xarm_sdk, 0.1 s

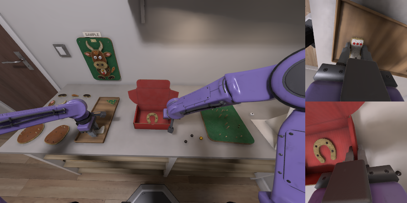R 513 -106 38, 43 -1 -90, -3 -100 0, 13. L 425 335 17, 0 0 -100, 99 11 0, 34. Base. Head 0 45. Camera 130 0 562, 71 0 -71, 0 -100 0
right.set_servo_cartesian([512.7, -105.9, 38.2, -179.9, -25.6, -1.8])
right.set_gripper_position(119)
left.set_servo_cartesian([425.4, 335.5, 17.3, -179.9, 0.0, 96.3])
left.set_gripper_position(307)
base.move(0.0, 0.0, 0.0)
head.move(0.0, 45.0)

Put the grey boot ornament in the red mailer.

right.set_servo_cartesian([513.4, -106.3, 35.8, -180.0, -25.2, -1.8])
right.set_gripper_position(0)
left.set_servo_cartesian([426.7, 335.5, 17.0, -179.8, 0.0, 96.3])
left.set_gripper_position(273)
